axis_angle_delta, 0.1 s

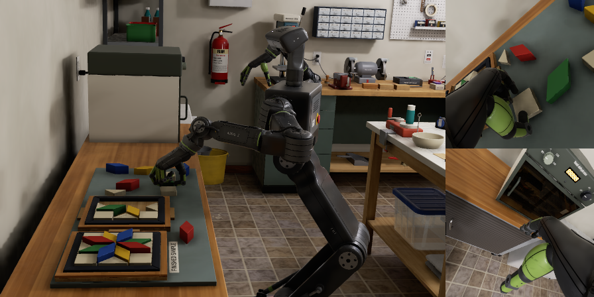R 248 -320 261, -1 0 -100, 97 26 -1, 96, tips 15 -12 123, 21 106 124, 4 106 125, -13 107 122, -28 104 102. L 295 535 34, 0 0 -100, -89 -45 0, 21, tips 17 -22 106, 17 -72 108, 6 -43 74, -10 -40 66, -22 -39 60. Base. Camera -382 2106 615, 29 -92 -25, -95 -31 4

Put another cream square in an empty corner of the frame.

right position: 0.0 0.0 0.0; thumb: 0.0 0.0 0.0
left position: 0.0 -0.1 -0.5; gripper: 3.2; thumb: -0.2 0.7 0.2; index: -0.1 -0.7 0.1; middle: 0.0 0.0 0.0; ring: 0.0 0.0 -0.1; little: 0.0 0.0 0.0
base: 0.0 0.0 0.0
